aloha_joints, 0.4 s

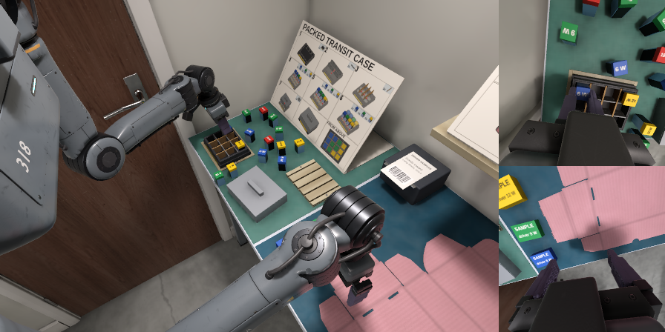R joints -2 -1 -10 103 -5 -102 15, 414 -168 134, 0 0 -100, 0 -100 0, 94. L joints -3 -9 38 96 -3 -80 -30, 370 437 51, 17 2 -99, 11 -99 0, 23. Torso joints 596. Base. Camera 239 -351 739, 15 64 -75, 92 -37 -13
[-0.050, -0.149, 0.663, 1.668, -0.052, -1.391, -0.516, 0.25, -0.029, -0.012, -0.177, 1.804, -0.081, -1.778, 0.256, 1.00, 0.596, 0.000, 0.000, 0.000]

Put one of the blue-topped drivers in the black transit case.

[-0.050, -0.148, 0.666, 1.658, -0.054, -1.382, -0.517, 0.36, -0.029, -0.012, -0.176, 1.804, -0.081, -1.778, 0.256, 1.00, 0.596, 0.000, 0.000, 0.000]
